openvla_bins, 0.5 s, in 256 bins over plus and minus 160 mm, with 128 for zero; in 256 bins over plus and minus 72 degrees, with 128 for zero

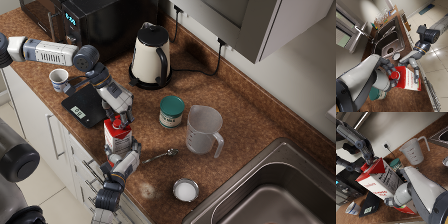R -160 101 1326, -42 -55 72, 91 -30 30, 61, tips 12 10 124, 22 85 125, 5 86 126, -12 86 122, -27 88 110. L -153 28 1246, -4 62 78, -85 -43 30, 19, tips 15 -30 124, 24 -65 125, 6 -62 125, -10 -40 62, -21 -39 56. Camera 1248, 8 -61 -79

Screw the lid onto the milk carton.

128 128 128 128 128 128 122 129 127 129 128 128 128 128 128 128 127 128 128 128 128 128 128 128 128 126 141 145 8 128 123 126 127 131 127 128 130 127 128 127 125 128 127 126
